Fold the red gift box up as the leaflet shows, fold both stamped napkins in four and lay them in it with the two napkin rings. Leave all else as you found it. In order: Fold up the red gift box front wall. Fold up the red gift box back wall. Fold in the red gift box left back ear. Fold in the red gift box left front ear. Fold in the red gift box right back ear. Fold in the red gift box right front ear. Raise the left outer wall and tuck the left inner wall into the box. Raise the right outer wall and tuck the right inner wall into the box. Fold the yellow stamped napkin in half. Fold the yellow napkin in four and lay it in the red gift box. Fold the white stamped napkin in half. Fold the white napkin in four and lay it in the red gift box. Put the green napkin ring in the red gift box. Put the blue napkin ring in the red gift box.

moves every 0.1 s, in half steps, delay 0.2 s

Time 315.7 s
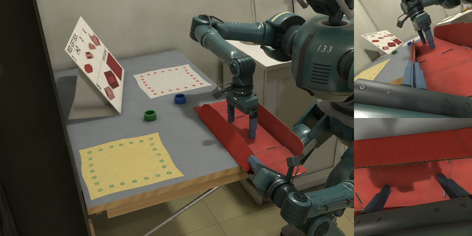C529 R541675542499600499455500589110e516611611 L542668488468500595577558526002e620684476

L487500493512498467500
L485500494512500467500
L485500494511500466500
L485502494509500467500
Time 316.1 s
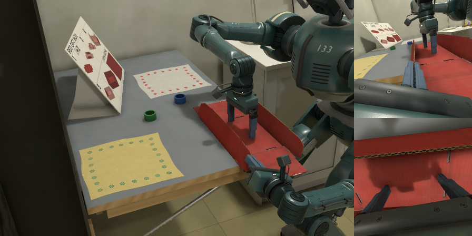C529 R541675542499600499455500589110e516611611 L539667487468499595588536530002e619682475

L488502494510498468500
L488504494511498466500
L486504496511500466500
L485504494511500466500
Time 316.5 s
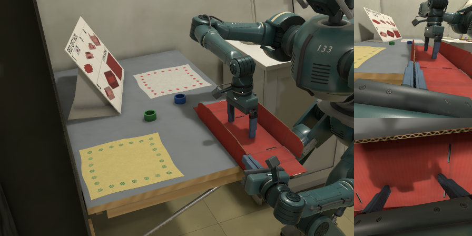C529 R541675542499600499455500589110e516611611 L537666486468499595594513532002e617681474

L486506496509498467500
L488506494510498468500
L488506494509500470500
L489506496507500477500
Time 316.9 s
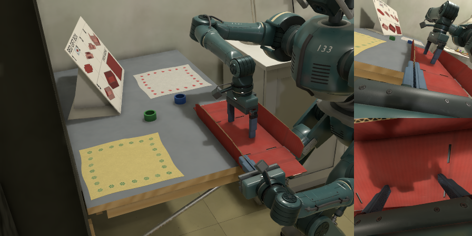C529 R541675542499600499455500589110e516611611 L535666486468499595594491532002e616679473

L493506498504500486526
L496504498501498492500
hold
L499502498
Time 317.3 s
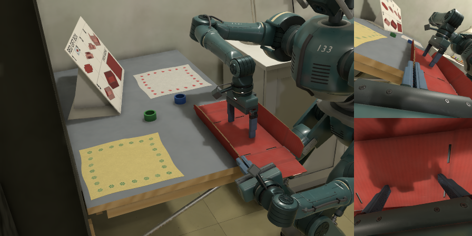C529 R541675542499600500455500589110e516611611 L533667485468500595592477531013e615678472

hold
hold
hold
L499500496
L501500489
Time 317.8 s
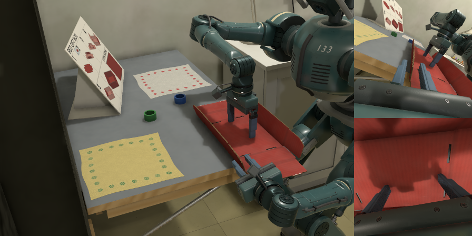C529 R541675542499600500455500589110e516611611 L533667485467500594592476532028e615678472

L503498482
L504496473
L506496469e497482484
L505496471e497480484
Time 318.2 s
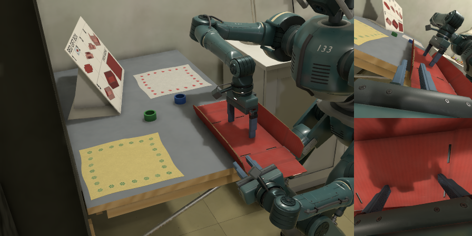C529 R541675542499600500455500589110e516611611 L534666481467500594592476532028e614676471

L504498479
L503498487
hold
L499500496
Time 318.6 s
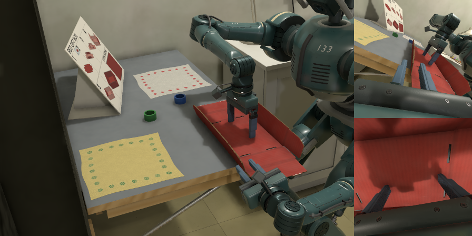C529 R541675542499600499455500589110e516611611 L535665477467500594592476532028e614673469

hold
hold
L497502500499500496500
L494502499498496491497
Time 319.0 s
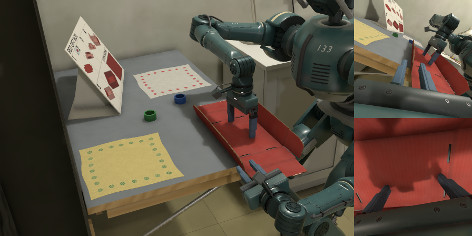C529 R541675542499600500455500589110e516611611 L535665476467500594592476532028e614673469

L492502499495492484500
L490502498494488477500
L487502497491486474500
L487504497492486471496
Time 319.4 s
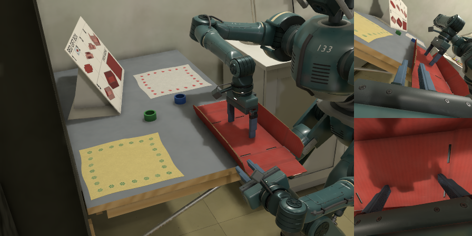C529 R541675542499600499455500589110e516611611 L534665476462507592587467538025e616673467

L489502496492486471500
L489502496492486471500
L489502496490486472500
L489502496490486472496
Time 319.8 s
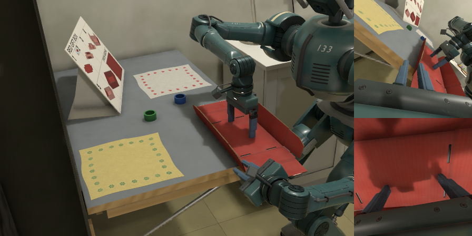C529 R541675542499600499455500589110e516611611 L532666475456522587573452549021e619671465

L489502496492486471500
L489502496492486471497
L489502496492486471500
L489502496490488472500
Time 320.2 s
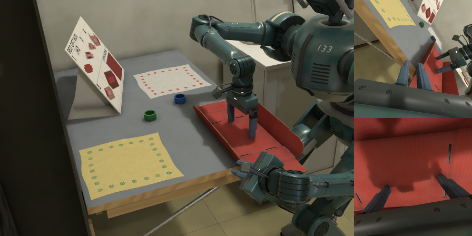C529 R541675542499600500455500589110e516611611 L530666475454536581558443558014e620668463

L490504498490488472500
L490504500492486471496
L493504503492486471500
L494506505492486471500
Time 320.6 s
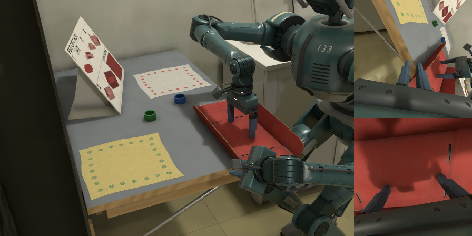C529 R541675542499600500455500589110e516611611 L527666474456553572535436568010e618663460

L496508508490486472500
L497508515490486472500
L498510517492486471500
L498510520492486471497
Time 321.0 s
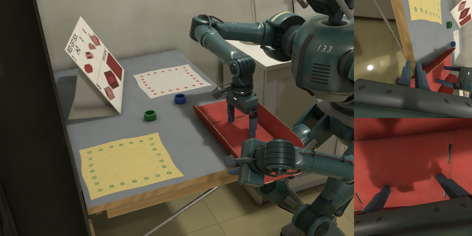C529 R541675542499600500455500589110e516611611 L526668476461567563514436576010e615659459

L498510520490486469500
L498510520490488472496
L498510520492488471497
L498510520492486471500
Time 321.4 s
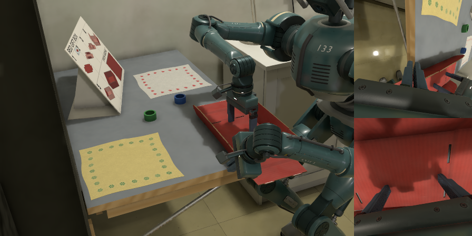C529 R541675542499600500455500589110e516611611 L526669481471578555492441580002e611656460

L501510520491488474500
L508510519494490479500
L514508517496494488500
L520504512
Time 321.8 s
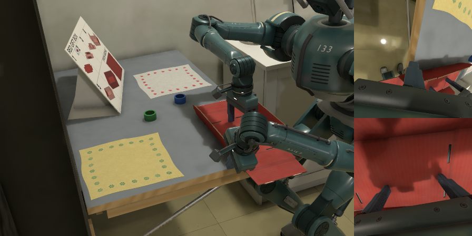C529 R541675542499600500455500589110e516611611 L527671485482586548473449582000e606654462

L528502506
L531498503e531502485
L532496505
L530498509
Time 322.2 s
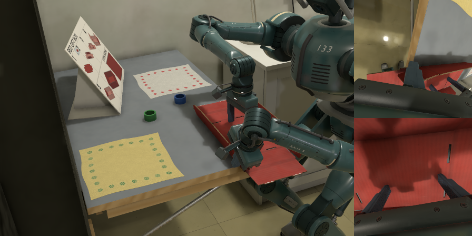C529 R541675542499600500455500589110e516611611 L532672487483587547472450582000e610655460

L529498513
L527496517
L525496521
L522496524
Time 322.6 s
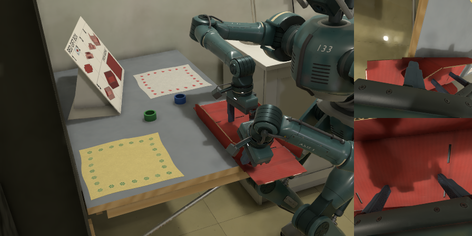C529 R541675542499600500455500589110e516611611 L538671489483587547472450582000e614655458

L519496526
L514498530
L510498531
L506500533
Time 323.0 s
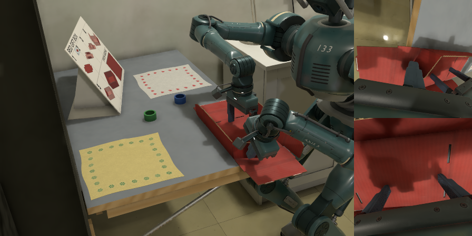C529 R541675542499600500455500589110e516611611 L543670495483587547472450582000e618657457

L502500534
L498500532
L494500531
L490500532
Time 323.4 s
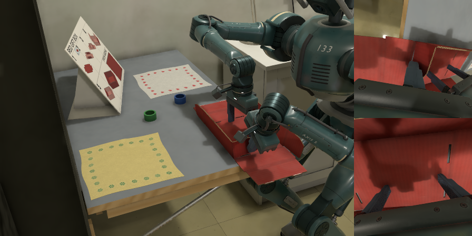C529 R541675542499600500455500589110e516611611 L543670503483587547472450582000e616658458

L485500530
L485502525
L488502517
L493500511
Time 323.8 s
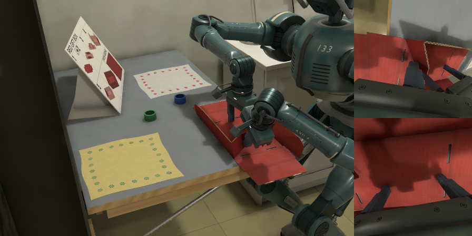C529 R541675542499600500455500589110e516611611 L541670509483587547472450582000e612658461

L495500507
hold
L499502498
hold
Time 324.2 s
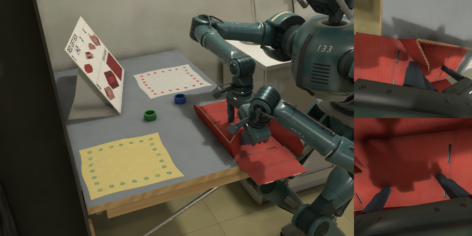C529 R541675542499600500455500589110e516611611 L540670511483587547472450582000e610659461

hold
hold
L496502501
L491502505
L491502508
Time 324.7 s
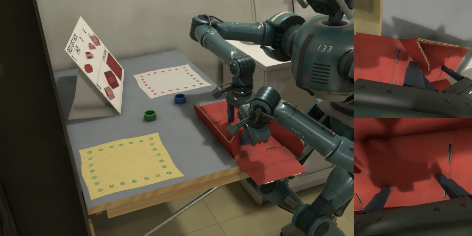C529 R541675542499600500455500589110e516611611 L540670511483587547472450582000e610659461

L492500506
L495500504
hold
hold
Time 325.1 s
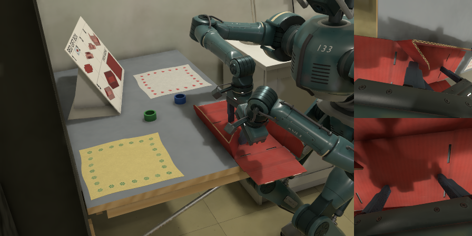C529 R541675542499600500455500589110e516611611 L538670512483587547472450582000e609659462

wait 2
L502502496
L507502492
L513500484
L518500475
L518502468
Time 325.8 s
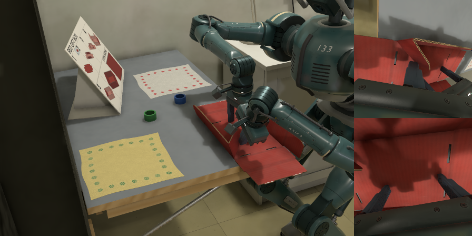C529 R541675542499600500455500589110e516611611 L539670511483587547472450582000e609659462

L514502466
L509502464
L505502462
L500502462
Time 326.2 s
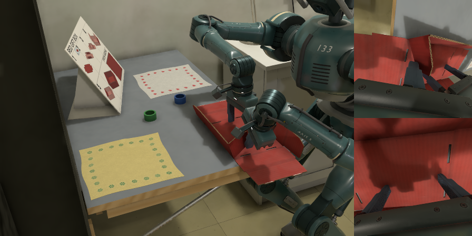C529 R541675542499600499455500589110e516611611 L543670504483587547472450582000e616658459

L497502461
L501502463
L509500467
L526500471
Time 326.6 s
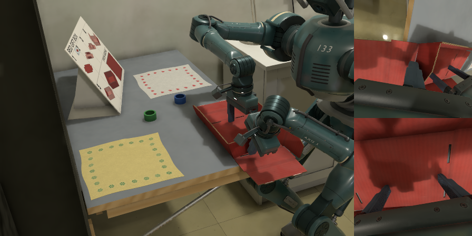C529 R541675542499600500455500589110e516611611 L543670496483587547472450582000e618657457

L541498474
L555498479
L563498485
L572500491
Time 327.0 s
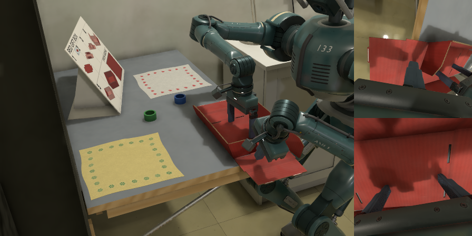C529 R541675542499600499455500589110e516611611 L550669490483587547472450582000e627656454

L580500494
L584500499
L583502507
L579504518
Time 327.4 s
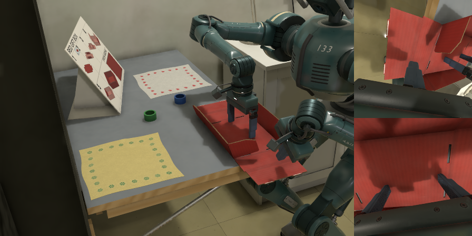C529 R541675542499600499455500589110e516611611 L567669488483587547472450582000e646652451

L570506529
L547506539
L524506545
L502506547
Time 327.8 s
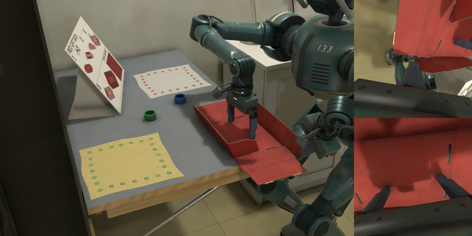C529 R541675542499600499455500589110e516611611 L583670493483587547472450582000e663643452

L492508545
L491506533
L495502519
L496502508
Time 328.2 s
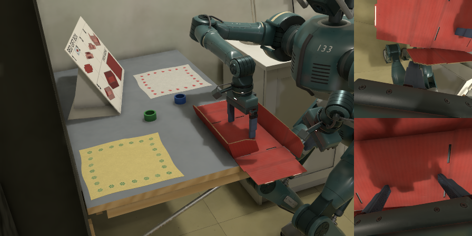C529 R541675542499600500455500589110e516611611 L583671503483587547472450582000e659647452

hold
hold
hold
L496502501
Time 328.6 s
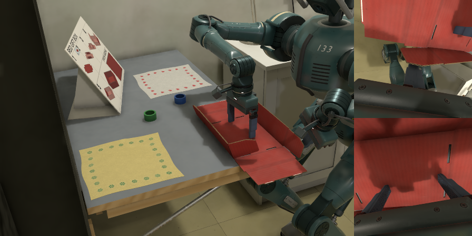C529 R541675542499600500455500589110e516611611 L583671505483587547472450582000e658648452

L490504500
L483504498
L478504495
L474502487
L474500480
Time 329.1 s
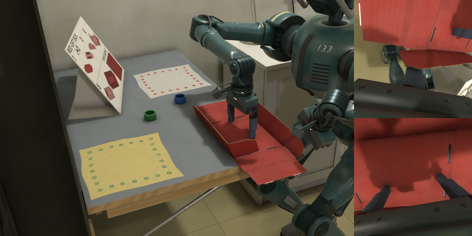C529 R541675542499600500455500589110e516611611 L580672505483587547472450582000e654651452

L472498481
L470496485
L468496490
L467496494
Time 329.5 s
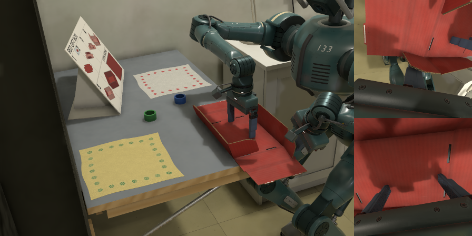C529 R541675542499600500455500589110e516611611 L575672502483587547472450582000e648654452

L465496498
L464496501
L468496505
L469496510
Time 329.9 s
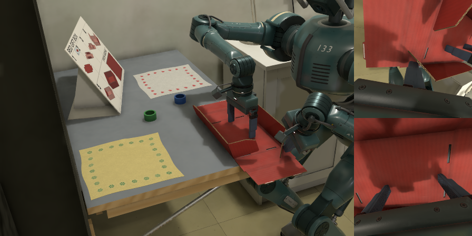C529 R541675542499600500455500589110e516611611 L568671501484587547472450582000e640656453

L471498515
L472498520
L474500521
L478500523
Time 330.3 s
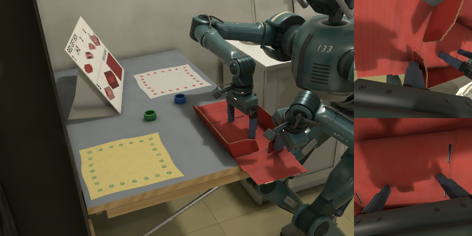C529 R541675542499600500455500589110e516611611 L561670503484587547472450582000e631658454

L481500528
L483502529
L488502530
L492500532
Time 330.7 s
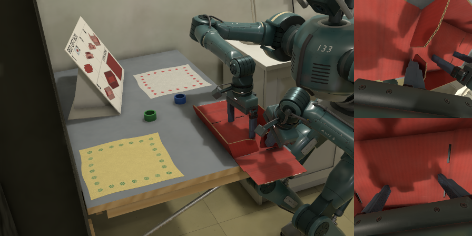C529 R541675542499600500455500589110e516611611 L557670509483587547472450582000e625659456

L497500531
L500500528
L502502522
L501502514
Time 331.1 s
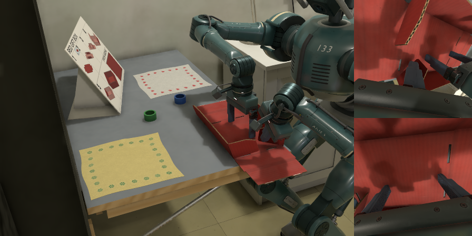C529 R541675542499600500455500589110e516611611 L556670515483587547472450582000e621660458

hold
hold
L500500500
hold
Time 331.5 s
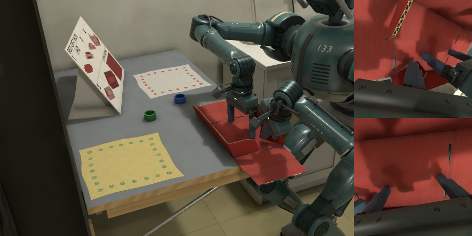C529 R541675542499600500455500589110e516611611 L556670518483587547472450582000e620660458

hold
hold
L498502494
L497502487
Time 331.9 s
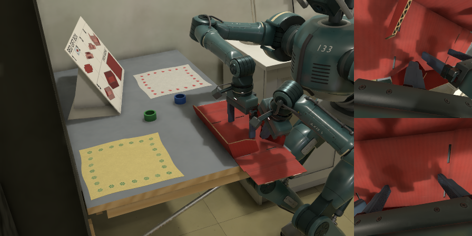C529 R541675542499600500455500589110e516611611 L556670518483587547472450582000e620660458

L498500476
L499500467
L504502463
L509502464
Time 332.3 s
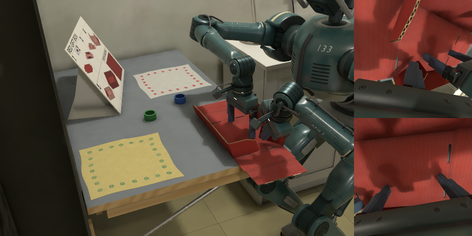C529 R541675542499600500455500589110e516611611 L556670514483587547472450582000e622660457

L512500464
L514498466
L511492466
L507484464
